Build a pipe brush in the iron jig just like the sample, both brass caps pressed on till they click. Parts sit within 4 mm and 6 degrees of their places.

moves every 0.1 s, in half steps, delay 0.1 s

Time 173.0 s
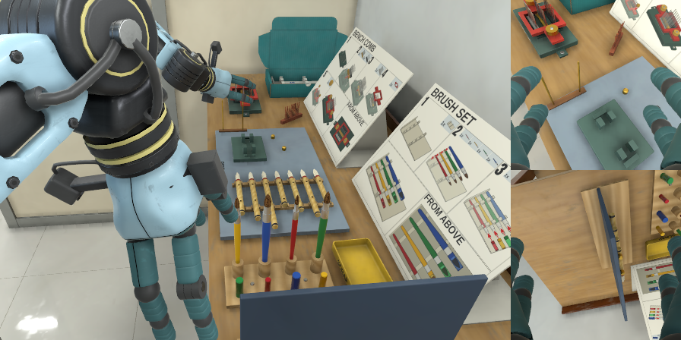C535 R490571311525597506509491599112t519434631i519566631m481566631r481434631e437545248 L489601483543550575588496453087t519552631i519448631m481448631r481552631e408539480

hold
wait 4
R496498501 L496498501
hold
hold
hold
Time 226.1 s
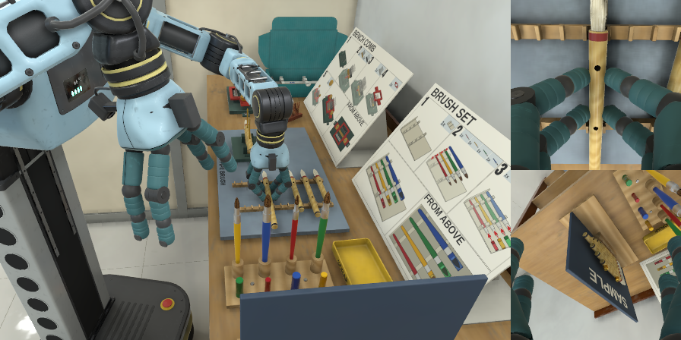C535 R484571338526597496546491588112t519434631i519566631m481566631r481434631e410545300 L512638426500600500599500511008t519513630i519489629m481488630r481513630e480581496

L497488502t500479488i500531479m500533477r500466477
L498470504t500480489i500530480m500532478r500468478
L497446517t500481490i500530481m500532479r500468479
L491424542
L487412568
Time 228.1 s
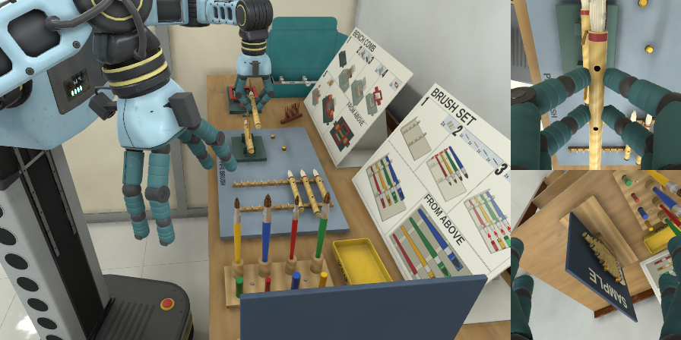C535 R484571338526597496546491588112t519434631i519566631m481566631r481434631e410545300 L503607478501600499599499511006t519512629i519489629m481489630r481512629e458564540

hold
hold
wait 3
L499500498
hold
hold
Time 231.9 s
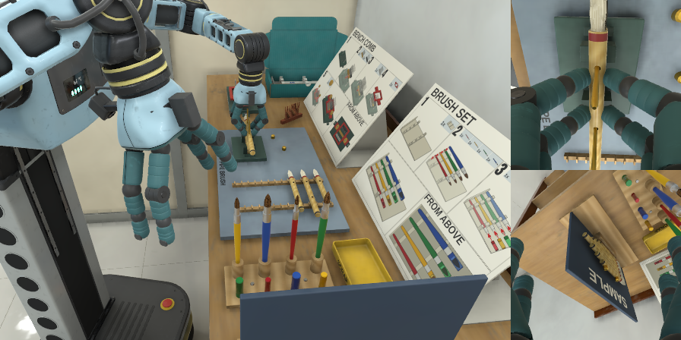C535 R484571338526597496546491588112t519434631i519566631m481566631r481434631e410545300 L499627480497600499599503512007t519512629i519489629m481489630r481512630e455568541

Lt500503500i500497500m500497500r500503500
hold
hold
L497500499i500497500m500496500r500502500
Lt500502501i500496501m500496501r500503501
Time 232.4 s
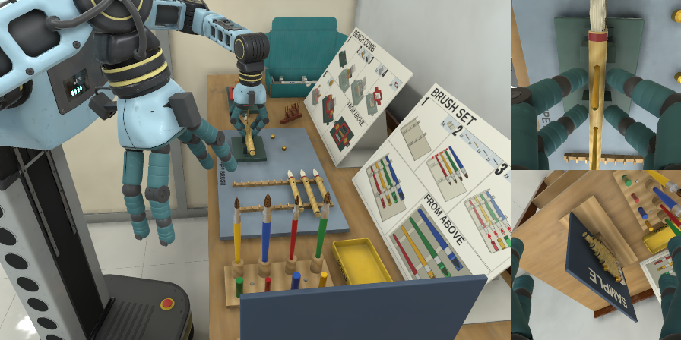C535 R484571339526597496546491588112t519434631i519566631m481566631r481434631e410545300 L499627480497600499599503512014t519516629i519486629m481486630r481515630e455568541

L497490499t500503501i500496501m500496501r500504501
L499472498t500503502i500497502m500497501
L500460478i500497501
L506456443e544504469
L510464410t500501500e568514443
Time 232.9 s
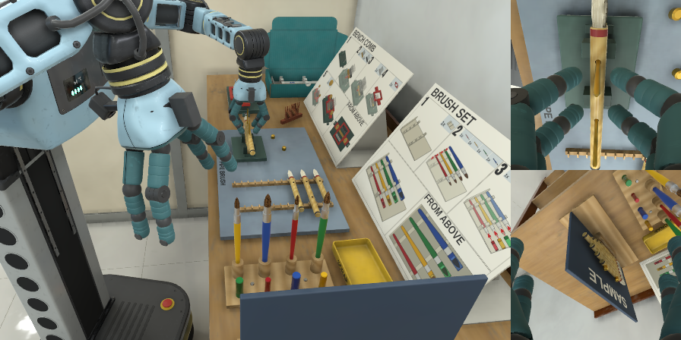C535 R484571339526597496546491588112t519434631i519566631m481566631r481434631e410545300 L499623479497600499599503512022t519519631i519481631m481481631r481519631e455567541

L516476386
L527492381
L547504385
L566516397501500497500
L582524410499500496500
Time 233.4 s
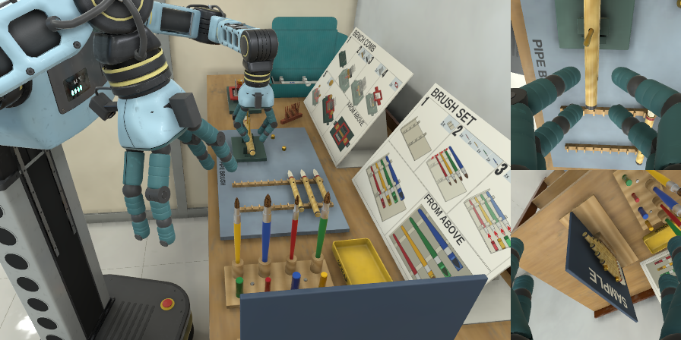C535 R484571338526597496546491588112t519434631i519566631m481566631r481434631e410545300 L504619458497600500599503512024t519520631i519480631m481481631r481519631e471572525

L592528418
L597530422499502496500
L598532423498502494500
L598534426500502493500
L585536437
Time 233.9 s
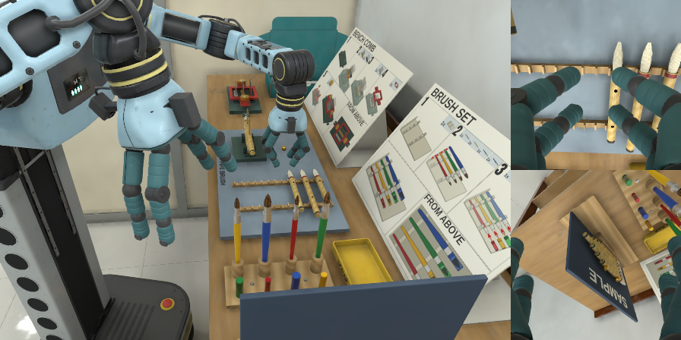C535 R484571338526597496546491588112t519434631i519566631m481566631r481434631e410545300 L523625439497600500599502511024t519520631i519480631m481481631r481519631e481574502

L565536453
L542528470
hold
hold
hold
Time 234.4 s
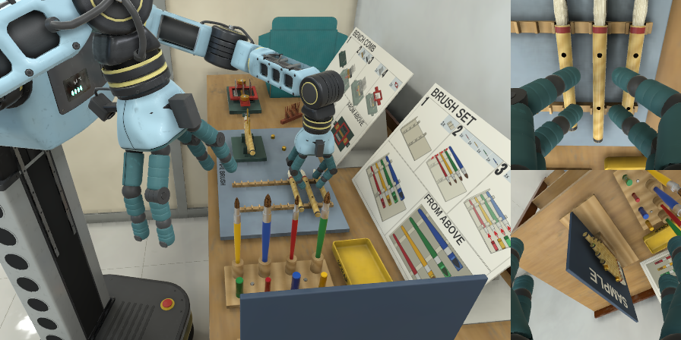C535 R484571338526597496546491588112t519434631i519566631m481566631r481434631e410545300 L536631429499600501599501511024t519520631i519480631m481481631r481519631e484574485

hold
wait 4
L499500503
hold
hold
hold
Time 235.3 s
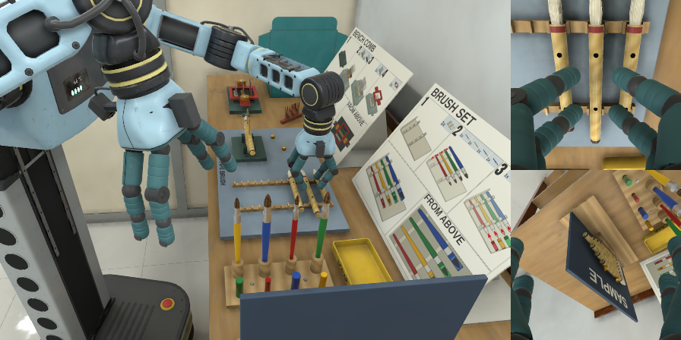C535 R484571338526597496546491588112t519434631i519566631m481566631r481434631e410545300 L536632429500600500599500511024t519520631i519480631m481481631r481519631e484574485

L498512504t500497499i500505499m500505499r500496499
L498526504t500487496i500519493m500519493r500482494
L498536504t500495498i500508497m500508497r500493498
L499536503t500487495i500520491m500520491r500481491
L498526501t500505503i500492504m500492504r500508504
Lt500506503m500490504r500509504
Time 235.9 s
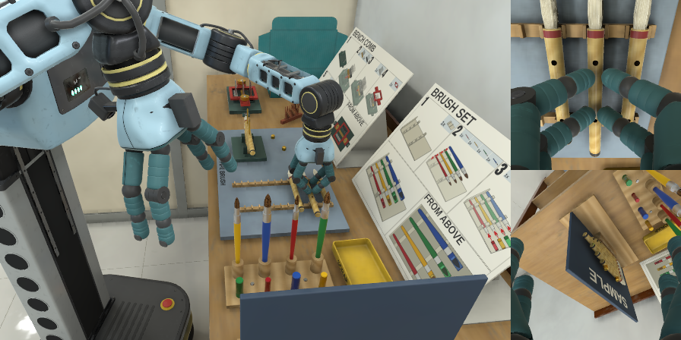C535 R484571338526597496546491588112t519434631i519566631m481566631r481434631e410545300 L537637429500600500599500511001t519511628i519494626m481494627r481507627e483576484

Lt500509504i500487506m500488505r500511505
Lt500504501i500491503m500491503r500508503
Lt500501500i500497501m500497501r500503501
hold
Lt500497499i500507498m500507498r500495498
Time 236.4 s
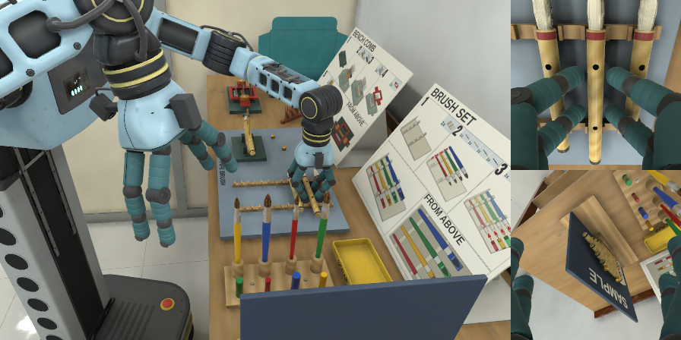C535 R484571338526597496546491588112t519434631i519566631m481566631r481434631e410545300 L537639429500600500599500511017t519516631i519483632m481483631r481516631e483576484

Lt500486495i500522490m500522491r500479491
Lt500477489i500535479m500534480r500466480
Lt500478488i500534478m500533478r500466478
L498490504t500485493i500525486m500525486r500475486
L498474504t500487494i500523488m500523488r500477488
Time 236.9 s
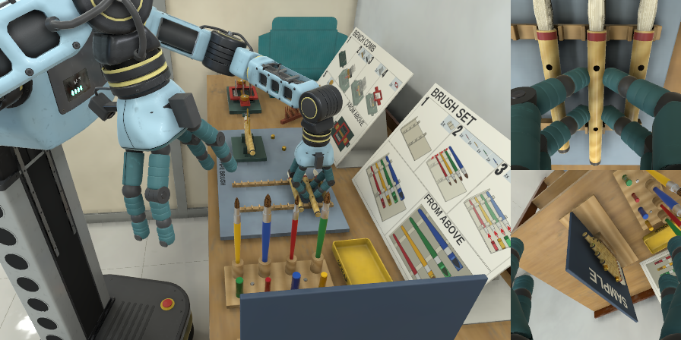C535 R484571338526597496546491588112t519434631i519566631m481566631r481434631e410545300 L537639429500600500599500511006t519511629i519489630m481489630r481511630e483576484

L491454511m500522488
L478434529
L463426553t500487494i500522488r500478488e501478578
L449430575
L438436588
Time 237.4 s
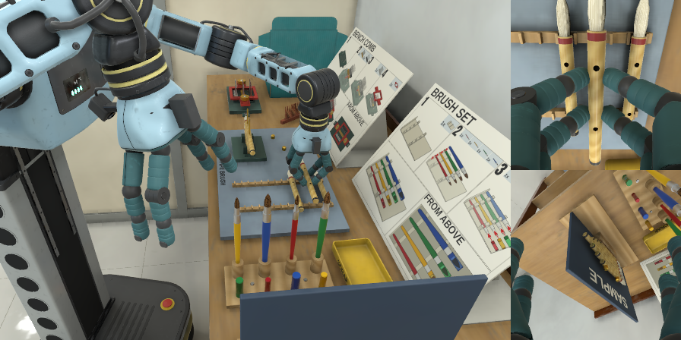C535 R484571338526597497546491588112t519434631i519566631m481566631r481434631e410545300 L534629432501600500599499511007t519512629i519488630m481488630r481512630e484574491

L433442594
L432442597
L432444597
L432444597
L431444596
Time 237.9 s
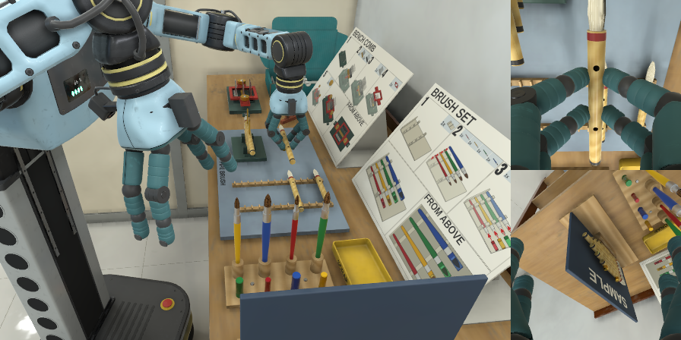C535 R484571338526597496546491588112t519434631i519566631m481566631r481434631e410545300 L521616451501600500599499511007t519512629i519488630m481488630r481512630e478571515

L430448597
L431458598
L435470591
L447484576
L463494553
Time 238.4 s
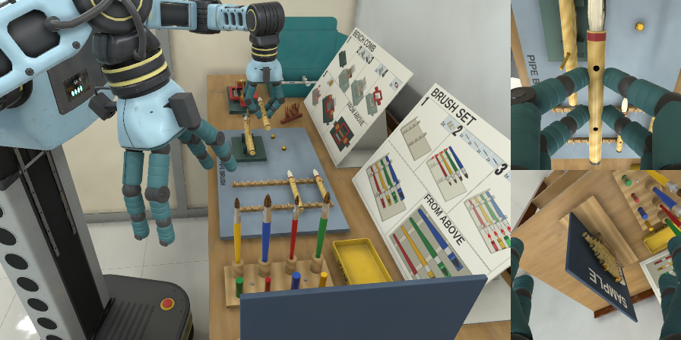C535 R483571338526597496546491588112t519434631i519566631m481566631r481434631e410545300 L507607471501600500599499511007t519512629i519488630m481488630r481512630e465566534

L478504529
L492510513
L497510502
L498508501
hold
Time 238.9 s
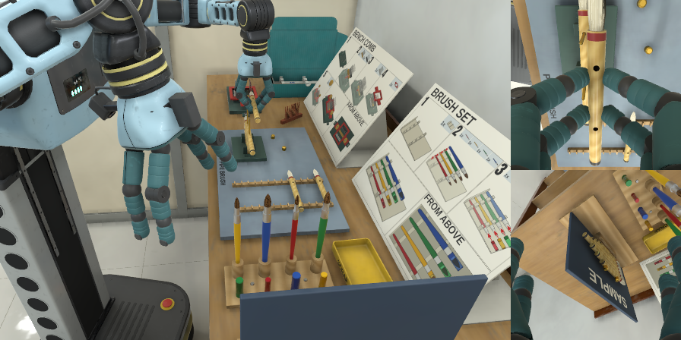C535 R484571338526597496546491588112t519434631i519566631m481566631r481434631e410545300 L503607478500600500599500511007t519512629i519488630m481488630r481512630e459564539

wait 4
L497500499
hold
hold
L487504506
L479508512
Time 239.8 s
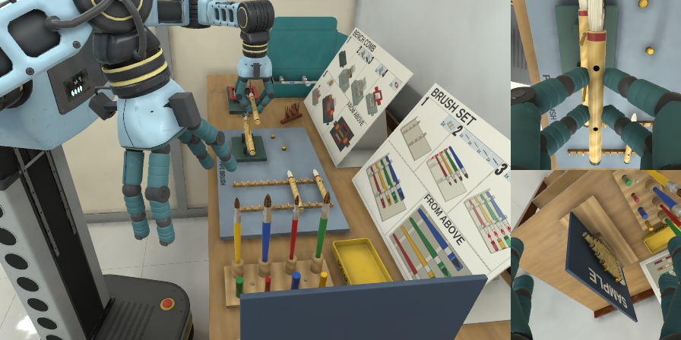C535 R484571338526597496546491588112t519434631i519566631m481566631r481434631e410545300 L503608477500600500599500511007t519512629i519488630m481488630r481512630e459564539

L476510514
L481512510
L487512506
L494514502
L497518502
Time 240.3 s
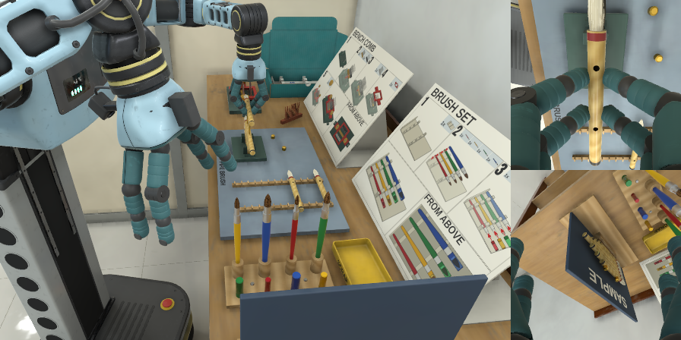C535 R483571339526597496546491588112t519434631i519566631m481566631r481434631e410545300 L499610479500600500599500511007t519512629i519488630m481488630r481512630e456564542

L498520501
hold
hold
L497502499
hold
